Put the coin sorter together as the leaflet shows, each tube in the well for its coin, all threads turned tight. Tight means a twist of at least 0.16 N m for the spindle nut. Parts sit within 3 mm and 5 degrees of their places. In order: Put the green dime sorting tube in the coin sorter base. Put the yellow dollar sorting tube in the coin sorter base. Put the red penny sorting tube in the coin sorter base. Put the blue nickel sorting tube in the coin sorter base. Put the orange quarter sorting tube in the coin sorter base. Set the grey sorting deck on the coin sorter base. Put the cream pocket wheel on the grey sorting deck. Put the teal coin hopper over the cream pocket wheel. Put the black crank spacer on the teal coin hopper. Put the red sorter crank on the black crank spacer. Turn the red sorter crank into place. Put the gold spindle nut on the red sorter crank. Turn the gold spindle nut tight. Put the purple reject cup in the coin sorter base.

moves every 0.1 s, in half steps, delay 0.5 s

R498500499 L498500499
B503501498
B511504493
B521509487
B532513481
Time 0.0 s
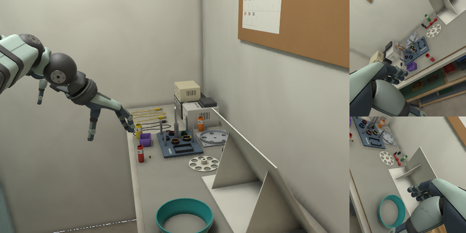C521 R456579427499600499583501556081t513490603i518589604m503590605r489590602e417533350 L393578503499600499417499444080t513510603i518411604m503411605r489410602e307536488

B540515476
B546517472
B549518470
B550518469
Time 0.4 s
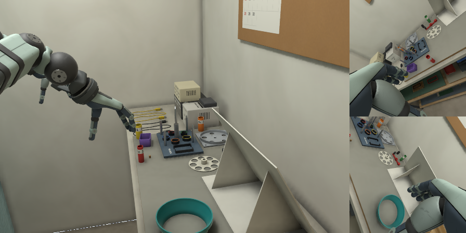C521 R460579428499600500585501553081t513490603i518589604m503590605r489590602e419533352 L399577506500600499416499446080t513510603i518411604m503411605r489410602e312536492

B548518470
B544517473
B538514477
B530511482
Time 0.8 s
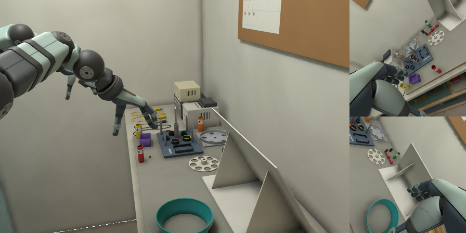C521 R475579433499600499588501547081t513490603i518589604m503590605r489590602e428533361 L420578516499600499412499453080t513510603i518411604m503411605r489410602e334536509

B519508488
B509504494
B506503496
B513508491
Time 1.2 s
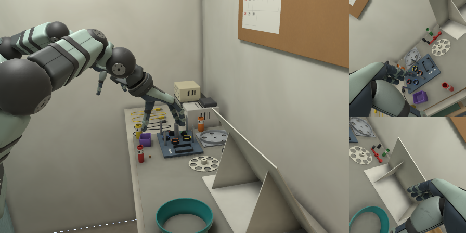C521 R493579438499600499592501539081t513490603i518589604m503590605r489590602e439533369 L445578525499600499408499461080t513510603i518411604m503411605r489410602e356536524

B524516484
B535522477
B543527472
B548530469
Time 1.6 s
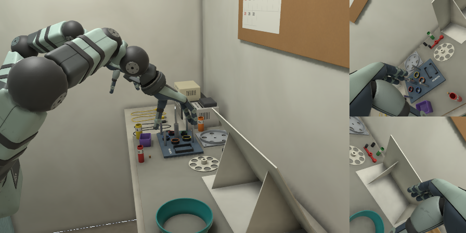C521 R496579438499600500593501537081t513490603i518589604m503590605r489590602e442533371 L450577526499600499407499463080t513510603i518411604m503411605r489410602e363536529

B549530468
B548529468
B544527470
B538524474
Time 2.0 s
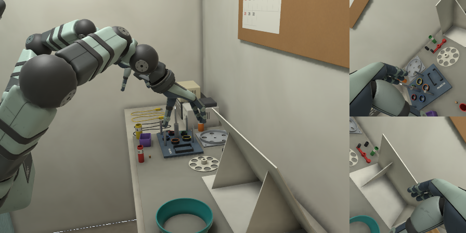C521 R507579442499600500595501531081t513490603i518589604m503590605r489590602e448533379 L466578533499600499405499469080t513510603i518411604m503411605r489410602e380536541

B528518481
B518511488
hold
hold
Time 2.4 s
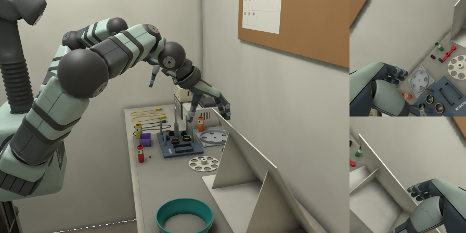C521 R525579448499600500598501521081t513490603i518589604m503590605r489590602e459533390 L495578542499600499402499479080t513510603i518411604m503411605r489410602e407536557

hold
hold
hold
hold
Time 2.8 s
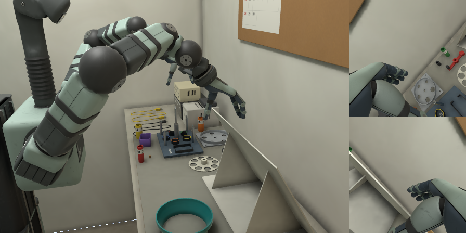C521 R530579449499600500598501518081t513490603i518589604m503590605r489590602e463533393 L503578544499600499402499482080t513510603i518411604m503411605r489410602e418536564

hold
hold
R505502497505512505500e500496512
R514504498512524512500
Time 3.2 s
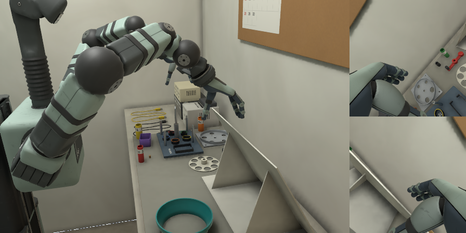C521 R530579448499600500598501518081t513490603i518589604m503590605r489590602e463533393 L502578543499600499402499482080t513510603i518411604m503411605r489410602e418536563

R518504499514530515500e501494529
R519506497514530513500e499494530
R517502497514530513500e503500527
R515502496514530513500e507504528
